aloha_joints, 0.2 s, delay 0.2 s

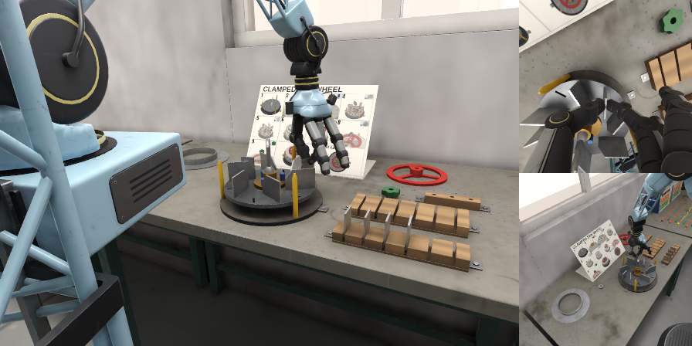R joints 1 39 -25 113 25 33 87, 615 -221 119, -2 -3 -100, -63 -78 4, 0, tips 0 -12 174, 30 98 175, 0 9 177, -30 94 177. Torso joints 609. Base. Camera -235 -378 400, 88 31 -35, 31 -95 -6
[0.023, 0.687, -0.429, 1.977, 0.436, 0.583, 1.514, 0.00, 0.000, -0.012, 0.174, 0.030, 0.098, 0.175, 0.000, 0.009, 0.177, -0.030, 0.094, 0.177, 0.609, 0.000, 0.000, 0.000]

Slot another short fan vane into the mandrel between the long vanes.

[0.028, 0.696, -0.423, 1.977, 0.443, 0.572, 1.510, 0.00, 0.000, 0.005, 0.166, 0.030, 0.098, 0.175, 0.000, -0.019, 0.161, -0.030, 0.094, 0.177, 0.609, 0.000, 0.000, 0.000]
